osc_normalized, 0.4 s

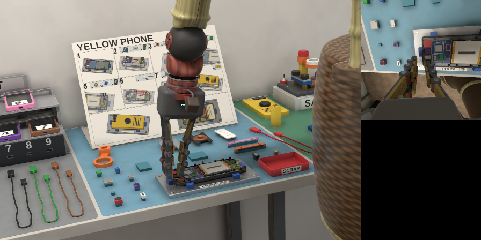R 441 272 859, 4 16 -99, -20 -97 -17, 17. Base. Camera -623 825 1386, 83 -45 -33, -50 -87 -7

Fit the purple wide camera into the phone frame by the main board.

[0.130, 0.142, 0.056, -0.090, 0.022, 0.000, 0.61, 0.000, 0.000, 0.000]
